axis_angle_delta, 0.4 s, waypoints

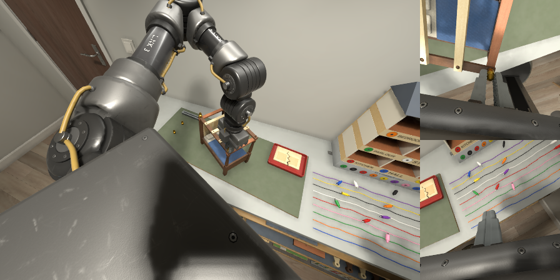R 488 -321 1095, 57 6 -82, 9 -100 -1, 0. L 380 234 1053, 0 0 -100, -22 -98 0, 13. Base. Head 46 53. Camera 102 53 1532, 42 43 -80, 72 -69 0

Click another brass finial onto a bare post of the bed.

right position: 0.0 0.0 0.0; gripper: 0.0
left position: 0.0 0.0 -1.2; gripper: 0.0
base: 0.0 0.0 0.0
